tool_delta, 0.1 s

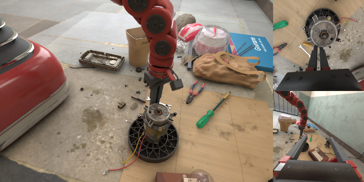R -110 183 0, 76 7 65, 65 -21 -73, 80. L 72 427 377, 0 100 0, -86 0 -51, 7. Camera 572, 2 70 71, 100 -2 0

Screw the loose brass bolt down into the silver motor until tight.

R500500500500500500500 L501498500500500514493
